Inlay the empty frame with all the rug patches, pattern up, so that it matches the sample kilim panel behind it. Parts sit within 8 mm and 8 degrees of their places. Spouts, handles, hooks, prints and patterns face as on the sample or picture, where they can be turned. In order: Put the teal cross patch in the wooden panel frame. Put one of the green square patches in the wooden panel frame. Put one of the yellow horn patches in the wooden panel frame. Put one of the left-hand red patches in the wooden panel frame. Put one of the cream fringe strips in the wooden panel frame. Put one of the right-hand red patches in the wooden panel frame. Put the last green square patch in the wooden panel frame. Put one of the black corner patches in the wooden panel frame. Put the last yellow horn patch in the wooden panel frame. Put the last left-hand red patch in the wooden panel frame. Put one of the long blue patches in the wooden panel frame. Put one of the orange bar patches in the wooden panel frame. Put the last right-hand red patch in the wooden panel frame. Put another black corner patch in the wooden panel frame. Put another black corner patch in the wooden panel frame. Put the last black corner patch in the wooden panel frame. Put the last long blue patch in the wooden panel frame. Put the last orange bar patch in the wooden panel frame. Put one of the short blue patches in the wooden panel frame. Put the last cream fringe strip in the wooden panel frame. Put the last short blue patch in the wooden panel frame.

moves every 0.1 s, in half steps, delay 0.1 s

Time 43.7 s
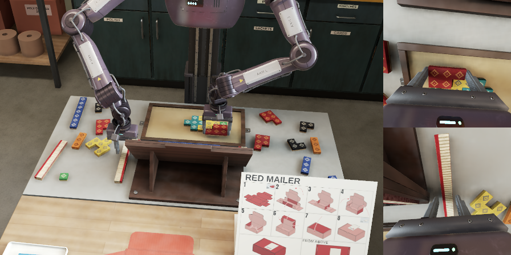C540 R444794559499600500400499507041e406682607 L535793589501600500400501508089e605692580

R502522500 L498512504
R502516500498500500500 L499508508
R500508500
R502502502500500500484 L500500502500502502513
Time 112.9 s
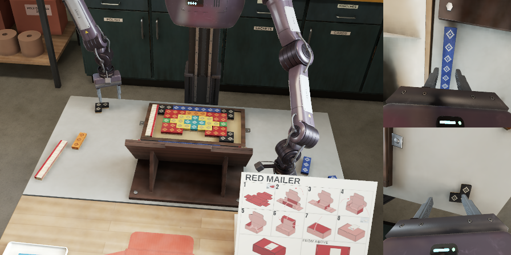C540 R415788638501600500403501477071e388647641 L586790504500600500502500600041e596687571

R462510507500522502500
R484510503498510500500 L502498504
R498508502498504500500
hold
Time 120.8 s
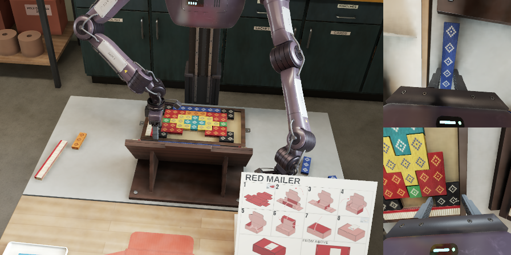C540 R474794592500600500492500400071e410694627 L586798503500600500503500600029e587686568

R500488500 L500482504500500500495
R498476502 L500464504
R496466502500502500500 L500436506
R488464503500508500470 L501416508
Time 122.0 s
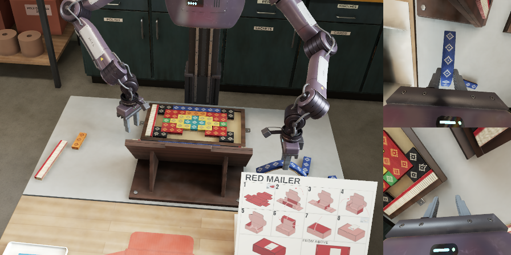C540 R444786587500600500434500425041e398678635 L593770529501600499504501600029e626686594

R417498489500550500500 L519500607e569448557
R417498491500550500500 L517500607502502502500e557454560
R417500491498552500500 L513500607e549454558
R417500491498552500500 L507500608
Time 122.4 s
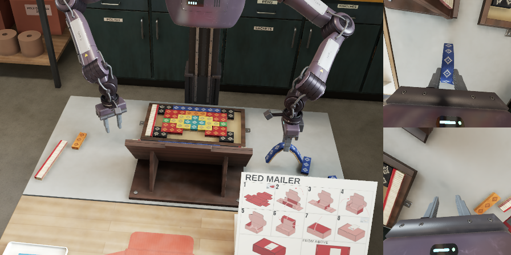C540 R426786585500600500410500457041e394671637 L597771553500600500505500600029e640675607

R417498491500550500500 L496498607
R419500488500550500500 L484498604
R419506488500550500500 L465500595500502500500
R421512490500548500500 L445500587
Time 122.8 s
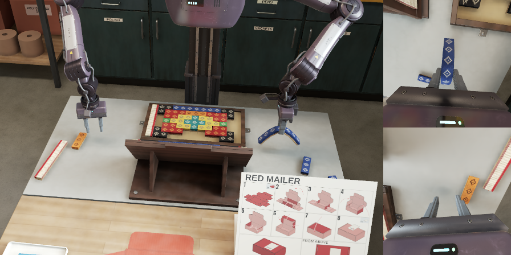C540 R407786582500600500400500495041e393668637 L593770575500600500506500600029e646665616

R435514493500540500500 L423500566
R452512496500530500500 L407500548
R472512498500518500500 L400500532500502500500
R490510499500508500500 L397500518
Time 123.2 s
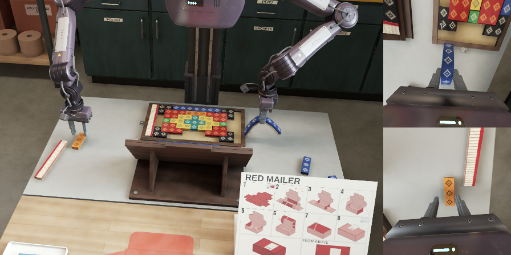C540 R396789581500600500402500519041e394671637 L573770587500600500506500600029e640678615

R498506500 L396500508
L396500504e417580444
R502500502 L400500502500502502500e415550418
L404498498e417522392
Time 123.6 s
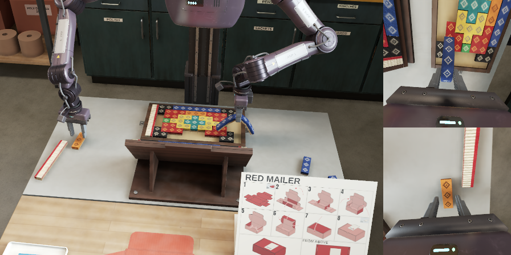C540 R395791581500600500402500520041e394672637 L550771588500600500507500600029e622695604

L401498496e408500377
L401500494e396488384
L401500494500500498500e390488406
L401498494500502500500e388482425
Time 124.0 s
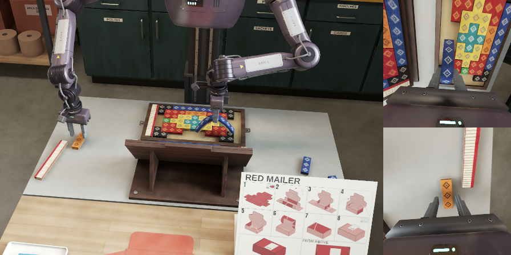C540 R395791580500600500402500519041e394672637 L527771586500600500508500600029e600694579

L415498495e403474440
L435498495e424472454
L462500497e450478472
L484504499e475484484
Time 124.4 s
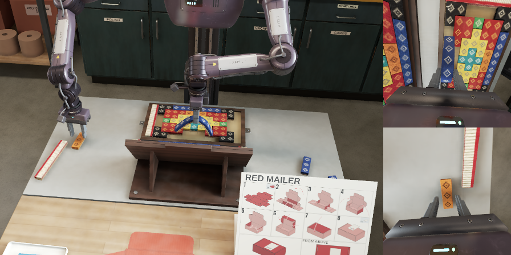C540 R395791581500600500402500519041e394672637 L512771584500600500508500600029e583689569

L496508500e487490491
L500508502e491492493
L502506502e491490493
L500504502500500500500e491488491
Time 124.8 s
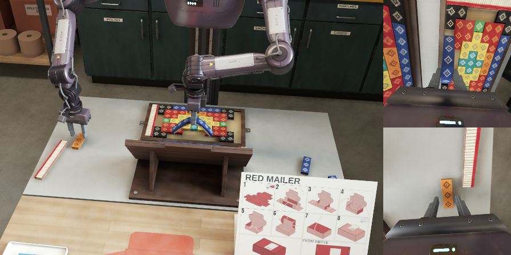C540 R396791581500600500402500519041e394672637 L511773584499600500508500600029e581687567

L502502502
hold
hold
hold
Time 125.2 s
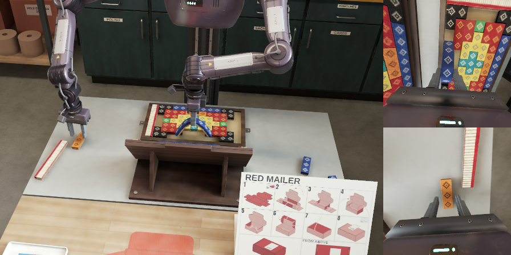C540 R395791580500600500402500519041e394672637 L511773584500600500508500600029e581686566

hold
R502496502 L504500502
hold
hold
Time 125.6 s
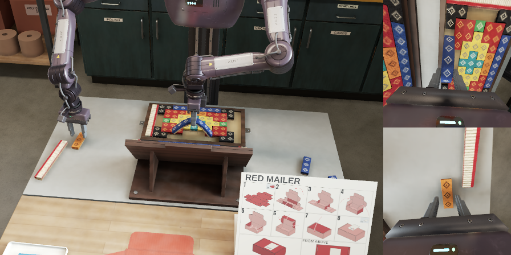C540 R396790580500600500402500519041e394671637 L511773584500600500508500600029e581686566

R502502502 L502508500
R502506502 L504518500
L504530502
R502500502 L502542502
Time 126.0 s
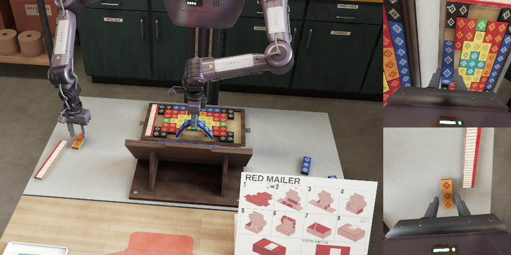C540 R396791580500600500402500519041e395672637 L512777584500600500508500600029e581687567

R502502500 L500554502
R500508500 L502560502
R500516502 L502554502
R502520502 L500542502
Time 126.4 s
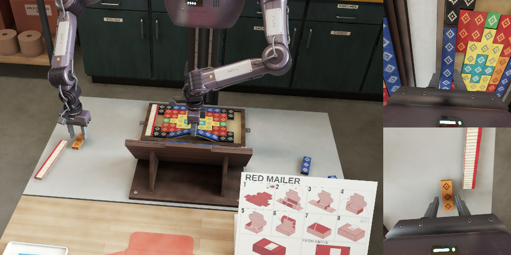C540 R395794580500600500402500519041e395674636 L512790584500600500508500600029e580691571

R502520502498502502500 L500526500
R500514500 L502512502
R502508502500500500500 L502504502
R502502500500500500484 L502502502500498500512
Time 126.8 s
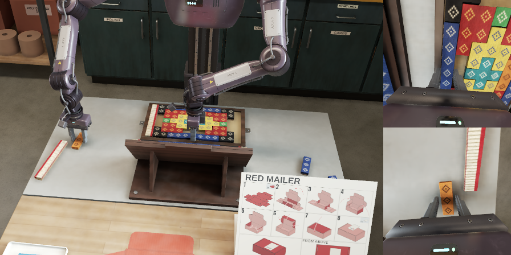C540 R395798580500600500402500520041e397677636 L511794584500600500509500600029e579692572

hold
hold
hold
R502496502 L504500494
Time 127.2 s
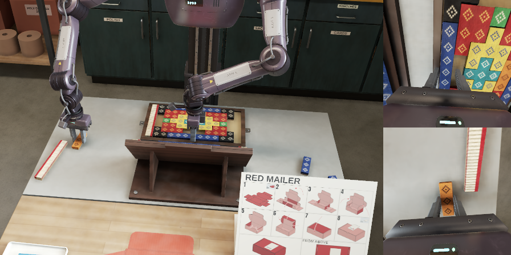C540 R395798580500600500402500520029e397677636 L511794585500600500508500600040e579692572

R502486502 L504490494
R502474502500498500495 L504478498e501488490
R508464501 L506466502
R518460505500494500500 L516462499500496500500
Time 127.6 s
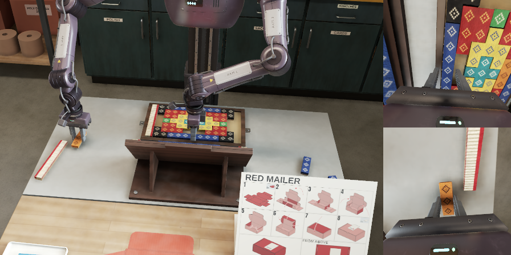C540 R396793580500600500402500519029e395674637 L512789584500600500508500600041e580690570

R545462508500482500500 L537472491500486500500
R571468510500470500500 L561488485500478500500
R595472510500462500500e496490496 L582496477500474500500
R609476513500456500500e500500494 L592498473500470500500
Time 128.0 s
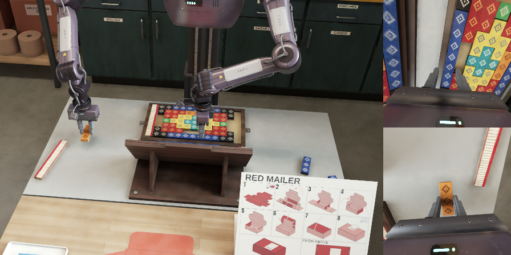C540 R410786582500600500400500499029e393669637 L524786580500600500493500600041e593688570

R611478513500454500500 L594500472500468500500
R611482513500454500500 L596500474500466500500
R609488513500454500500 L594500474500466500500e578468524
R611496513500454500500 L594500472500468500500e572464526
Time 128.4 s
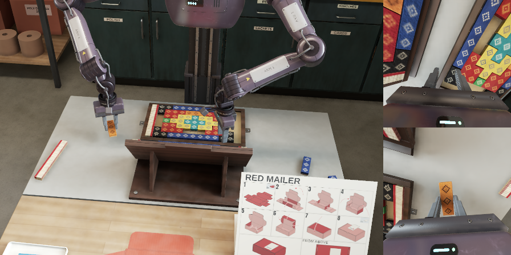C540 R435782584500600500407500464029e395674636 L545786574500600500468500595041e612682575

R611498511500456500500 L594498472500468500500e569466531
R611498511500456500500 L594500472500468500500e563466533
R611498513500454500500 L594500472500468500500
R611498513500454500500 L594500472500468500500
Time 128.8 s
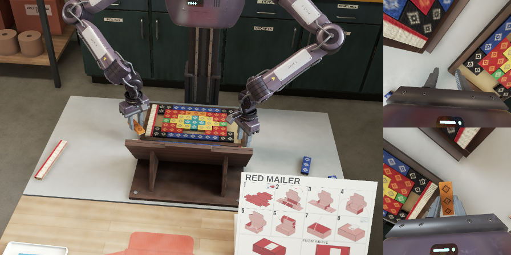C540 R459782587500600500425500434029e403686631 L566786567500600500445500584041e627674583

R611500513500454500500 L594500472500468500500
R609500513500454500500 L594498472498466500500
R609500513500454500500 L594498474500466500500
R609500513500456500500 L592500475500468500500
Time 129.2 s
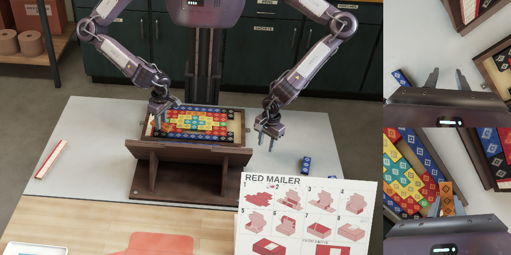C540 R484782589500600500454500411029e417700624 L587786561500600500426500567041e636668592

R609500513500456500500 L594500472500468500500
R603500512500456500500 L594500472500468500500e517478517
R585504509500464500500 L590504473500468498500e511484509
R563512509500474500500 L586508473500468498500e504494506
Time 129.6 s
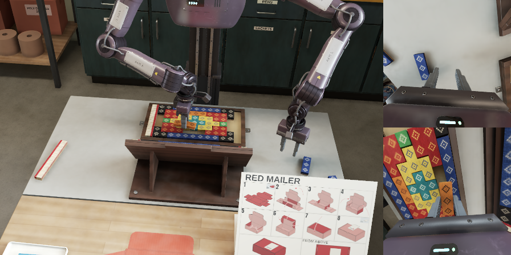C540 R507783591500600500484500401029e435708616 L608786554500600500411500546041e640663596

R535514507500484498500 L571512480500474500500
R512514505498492498500 L551512486498482500500
R502512504 L529510492498488498500
R498510502 L514508497500494498500
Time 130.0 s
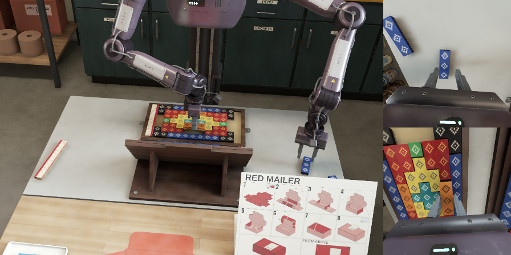C540 R512786592500600499492499400029e438709613 L621789550500600500405500532041e640664597

R498506502 L502506500
R500504502 L498504502
hold
hold
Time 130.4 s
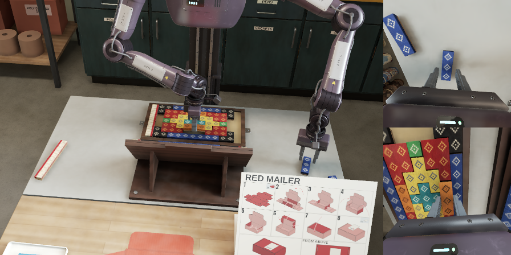C540 R512787592500600499492499400029e438709613 L621791550500600500405500531041e640665596

hold
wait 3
R496500502 L496496502
R494502500
L496498500
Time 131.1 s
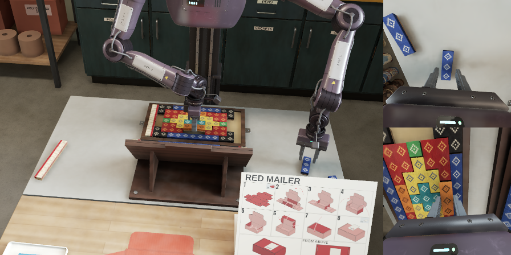C540 R512787592500600499492499400029e437708613 L621790550500600500405500531041e640664596

R496500502
hold
hold
R498506502502500500500 L498506500
R496512502 L498514498
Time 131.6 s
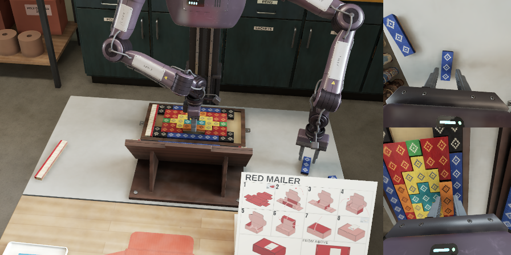C540 R512788592500600499492500400029e437708613 L621791550500600500405500531041e639665596

R496512502 L498520498
R498510502 L498522498
R498510502 L500520500
R498510502 L500514502
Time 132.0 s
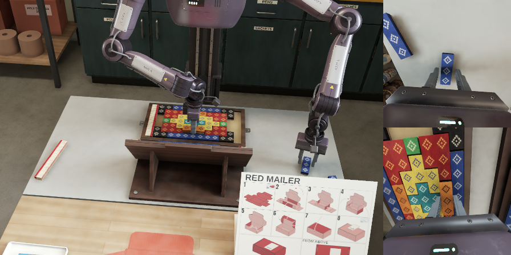C540 R511791592500600500492500400029e437708613 L621796549500600500405500531041e637668594

R498506502 L498508502
R498502500500500500510 L498502502500500500484
R498500502500500500505
hold
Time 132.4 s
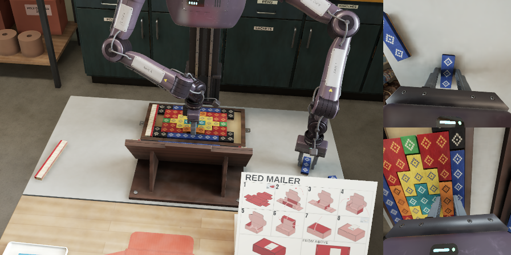C540 R511792592500600500492500400029e437708612 L621798549500600500405500531041e636669593

hold
hold
hold
R498498502
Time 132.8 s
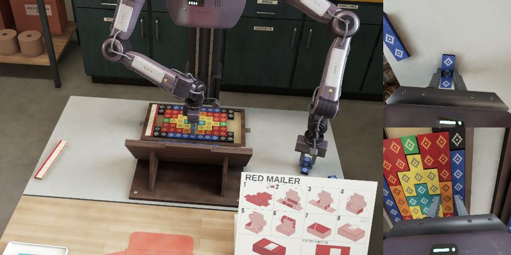C540 R511792592500600500492500400034e437708612 L621798549500600500405500531029e636669593

R498488502 L498486502500500500495
R498476500 L498474502
R494472498 L494466504
R490474501500502500500 L489464507
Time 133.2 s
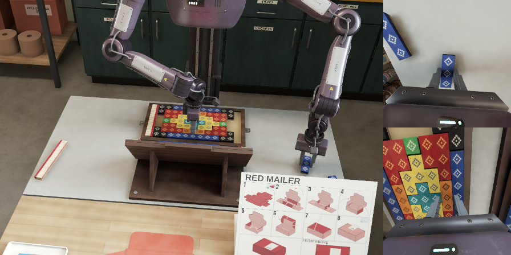C540 R511788592500600500492500400034e437708613 L621794549500600500405500531029e638667595

R492484501 L490474503
R496494500500502500500 Le501514514
Le502522522
Le500524522
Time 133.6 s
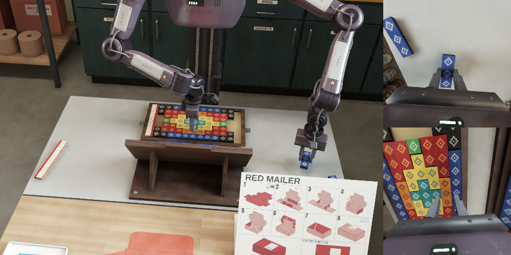C540 R510786591500600500490500400034e437709614 L619790549500600500405500531029e640668598

Le498524520
Le498522520
Le496526520
Le496526520
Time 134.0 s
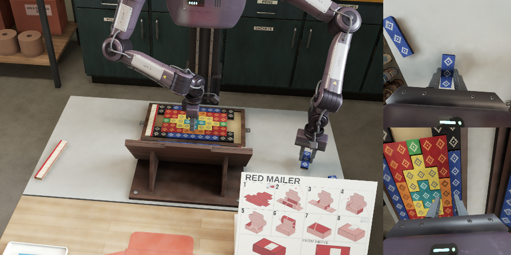C540 R510786591500600500490500400034e437709614 L619790549500600500405500531029e639672603

Le494524521
Le492528521
Le492528523
Le490530523
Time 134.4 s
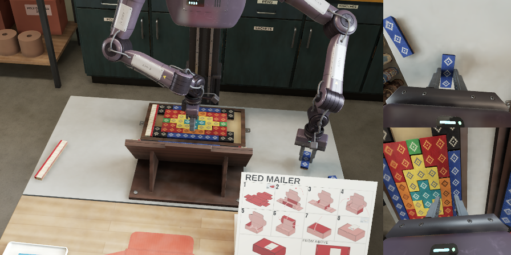C540 R510786591500600500490500400034e437709614 L619790549500600500405500531029e638678608

Le486534525
Le484534525
Le482534524
Le478536524
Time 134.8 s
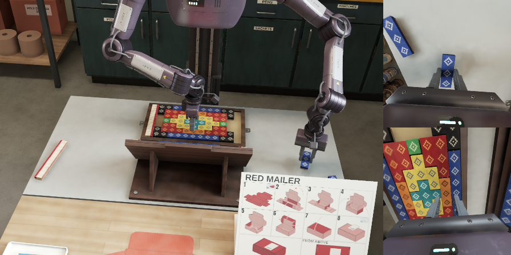C540 R510786591500600500490500400034e437709614 L619790549500600500405500531029e635685614

Le476536522
Le472538522
L498498500e470538520
Le466538521
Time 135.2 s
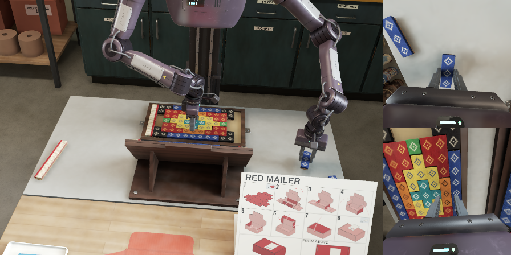C540 R510786591500600500490500400034e437709614 L619790549500600500405500531029e629693619

L498498500498500500500e463538519
Le448548524
Le451542518
Le455534510
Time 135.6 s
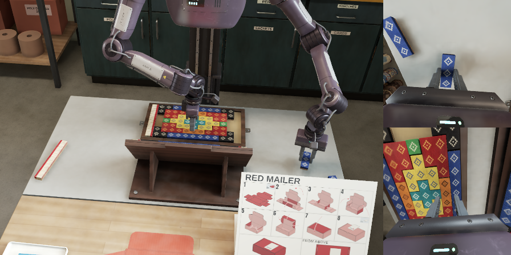C540 R510785591500600500490500400034e437709614 L619790549499600500405499531029e621701623

Le452532508
R498500502 Le452530506
Le450530506
L498498502500500498500e448526504
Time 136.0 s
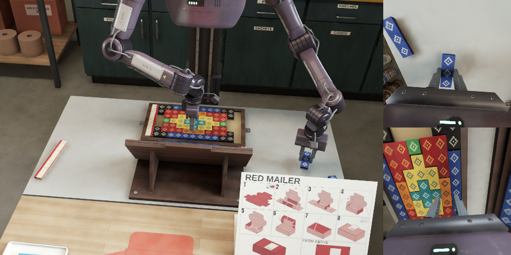C540 R510786591500600500490500400034e437709614 L619790549499600500405499531029e610708625

R488498499498504500507 L487492507e450522508
R461500491500514500500 L455480520500498498500e451520520
R435500485500522500500 L426474532500496500500
R416500481500528500500 L405474540500496500500
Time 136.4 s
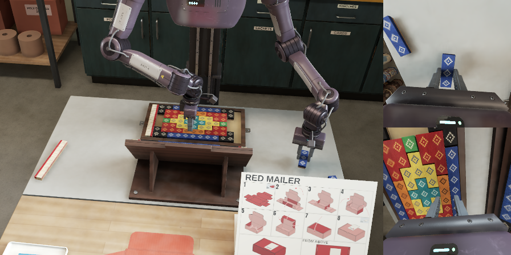C540 R505786590500600500483500401036e431707616 L613788552500600500405500530029e598713631

R410498477500532498500e435468515 L395478544500496500500e428514548
R408500477500534498500 L393480545500494500500e430508552
R408500475500534500500 L395482545500494500500e454498552
R410500475500534500500 L397490544500496500500e486490551
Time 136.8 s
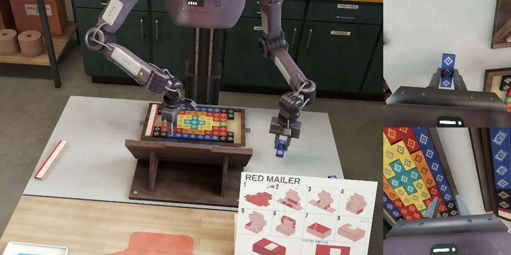C540 R485786585500600500460500409041e417699621 L590783561500600500404500526029e585714643

R410498475500534500500 L397498546500496502500e510486545
R410498477500532502500 L397502546500494502500e525486536
R410500477500532502500 L395502545
R410500475500532500500 L395500544500496502500
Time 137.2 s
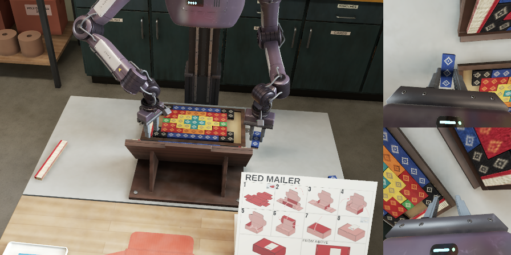C540 R464786579500600500438500422041e408691625 L567782571500600500403500523029e590711651

R410498475498534500500 L395500544500494502500
R410500477500534500500 L395500545500494500500
R410500475500532500500 L397500546500496500500
R412498475500532500500 L397500546500496502500
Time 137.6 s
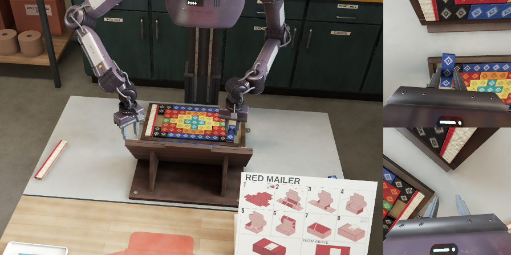C540 R444786573500600500420500441041e402684628 L543782581501600500402501518029e597711646

R412498477500534500500 L395500546500496502500
R412498477500534500500 L397498546500496502500
R410498477500532502500 L397498546500496502500
R410498475498532502500 L395498546500496502500
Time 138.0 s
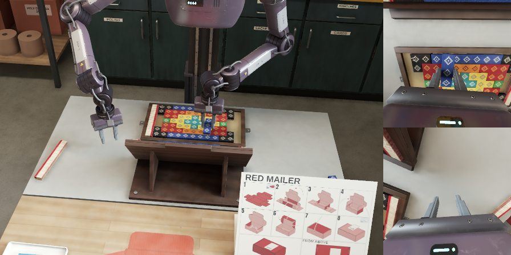C540 R423786567500600500407501463041e399680628 L520782591500600500401500515029e594714636

R412498475498532500500 L397500546500496502500
R412498477500534500500 L397500546500496502500
R412498477500534500500 L397498546500494500500
R412498477500532500500 L399496546500494500500
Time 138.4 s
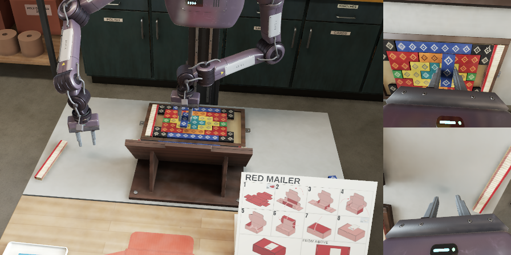C540 R403786562500600500401500488041e399680626 L497783601500600500401500511029e580716627

R412500475500532502500 L407500542500496502500
R414506477500532502500 L426508534
R420508478500530500500 L450512524500498502500
R436510481500524502500 L473514514
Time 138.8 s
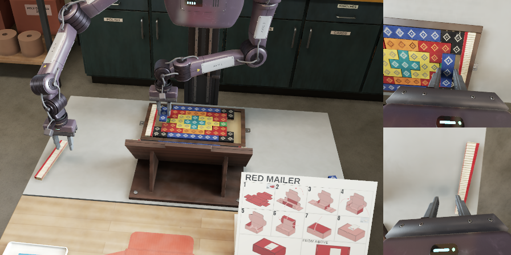C540 R383787556501600500401501513041e403682617 L478784609500600500400500508029e565716623

R457512489500518502500 L491512507
R476510498 L500510502
R490506503498504502500 L502508502
L500506504
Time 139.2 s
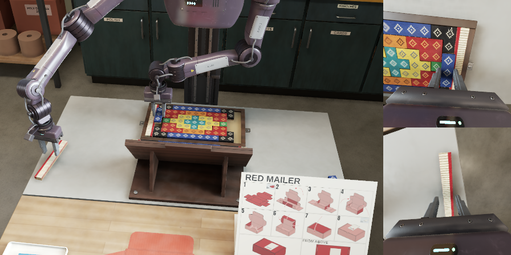C540 R374790553501600500403501524041e406683610 L475787610500600500400500508029e563716623

R500500502
L502500502
hold
R504496502
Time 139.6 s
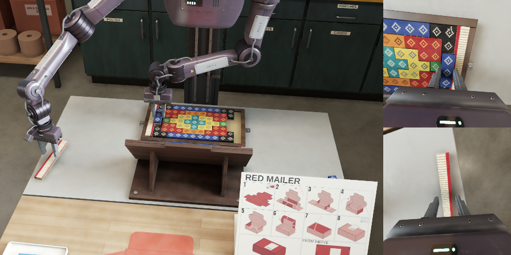C540 R374791553500600500403500525041e406683609 L475787610500600500400500508029e563716623

hold
hold
hold
R506494504 L504500502
R508494505 L506500502
